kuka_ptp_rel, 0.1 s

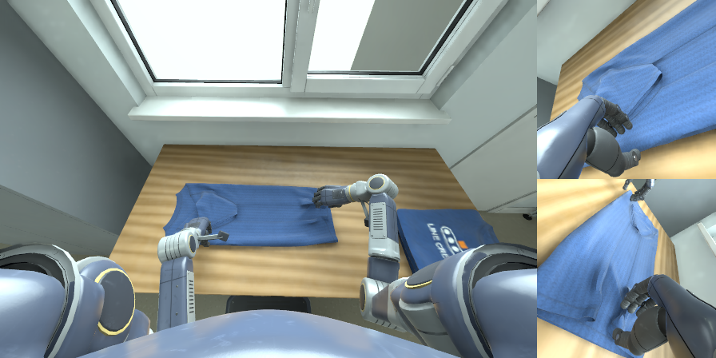R joints 63 15 -48 88 51 -92 -100, 422 -229 851, 21 0 -98, 9 100 2, 32, tips 15 23 124, 21 70 126, 4 70 126, -12 70 122, -28 72 109. L joints 25 -33 -12 123 -6 -61 -5, 294 223 850, -13 0 -99, -97 -19 12, 32, tips 15 -23 124, 21 -70 126, 4 -70 125, -12 -71 122, -28 -73 109. Torso joints 669. Base. Head 0 56. Camera 103 -1 1518, 56 0 -83, 0 -100 0

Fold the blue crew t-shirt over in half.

R: PTP_REL {A1 -0.36, A2 0.42, A3 0.06, A4 0.38, A5 0.22, A6 -0.55, A7 0.97}
R: GRIP(31.8)
L: PTP_REL {A1 -0.35, A2 -0.40, A3 0.93, A4 0.97, A5 1.38, A6 -0.38, A7 -1.34}
L: GRIP(31.9)
